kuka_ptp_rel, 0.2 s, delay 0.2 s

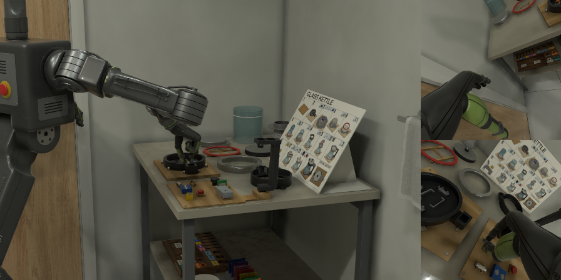R joints 55 62 -77 122 30 -87 98, 437 -291 78, 0 2 -100, 82 -57 -1, 0, tips 15 35 124, 17 54 125, 6 45 63, -10 43 56, -22 42 51. L joints 12 33 0 121 37 -91 5, 445 288 118, -2 2 -100, -97 22 2, 96, tips 15 12 123, 21 -106 124, 4 -106 125, -13 -107 122, -28 -104 102. Torso joints 455. Base. Camera -1103 -1456 623, 80 55 -24, 57 -82 0

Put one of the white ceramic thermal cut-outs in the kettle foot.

R: PTP_REL {A1 -0.02, A2 0.05, A3 0.00, A4 0.01, A5 -0.01, A6 0.06, A7 0.01}
L: PTP_REL {A1 0.01, A2 -0.01, A3 -0.04, A4 0.04, A5 -0.05, A6 -0.03, A7 0.04}
SET_base({forward -0.9, left 3.6, turn_left 1.25})
